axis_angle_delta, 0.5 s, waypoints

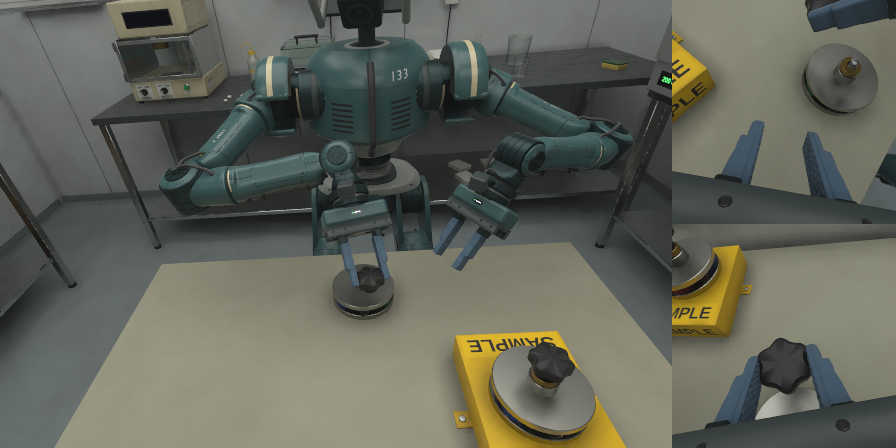R 484 -34 117, 70 18 -69, 25 -97 0, 42. L 426 115 102, 30 -56 -77, -88 -48 1, 39. Base. Camera 952 -55 552, -82 -5 -57, 0 100 -8

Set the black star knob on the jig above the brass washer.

right position: -6.8 -1.2 -1.3; rotation: -0.01 0.11 0.99 3.0; gripper: 3.2
left position: 0.0 0.0 0.0; rotation: 0.79 -0.48 0.39 0.1
base: 0.0 0.0 0.0
